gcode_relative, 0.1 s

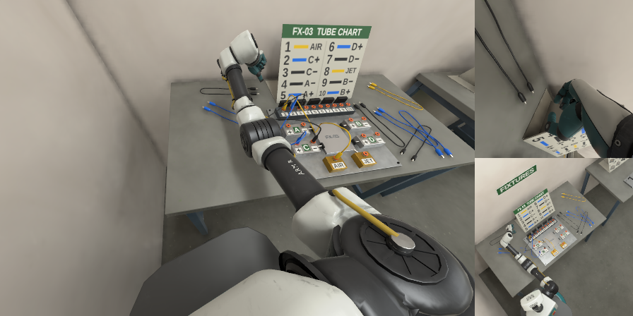R 703 -468 97, -19 -61 -77, 96 -29 0, 11, tips 18 29 107, 17 65 108, 7 44 75, -10 40 66, -21 40 60. Base. Head -27 48. Camera 144 -39 486, 46 -30 -84, -44 -89 8

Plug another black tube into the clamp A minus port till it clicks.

G91 G1 X1.8 Y2.3 Z-12.6 A-1.2 B0.8 C0.1 S10.7
